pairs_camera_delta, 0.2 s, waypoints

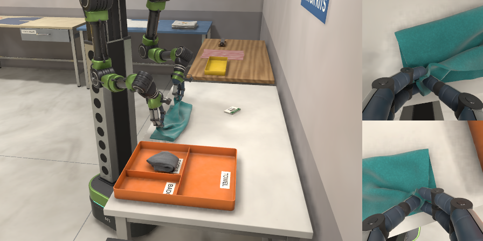R -98 17 1585, 16 92 35, -43 38 -82, 0, tips 0 -11 144, 12 2 146, -12 2 147. L -16 -127 1881, 0 90 43, -46 39 -80, 0, tips 0 9 144, 12 -4 147, -12 -3 146. Base. Camera 762, 0 -90 -43

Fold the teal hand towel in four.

R: position x=+35 y=-25 z=-18 rotation rx=-0.9 ry=+0.9 rz=-1.9 thumb thumb_x=+0 thumb_y=+19 thumb_z=-10 index index_x=+0 index_y=-14 index_z=-7 middle middle_x=+0 middle_y=-17 middle_z=-9 | L: position x=+34 y=-25 z=-16 rotation rx=-0.4 ry=+0.0 rz=+0.0 thumb thumb_x=+0 thumb_y=-19 thumb_z=-10 index index_x=+0 index_y=+16 index_z=-9 middle middle_x=+0 middle_y=+15 middle_z=-8
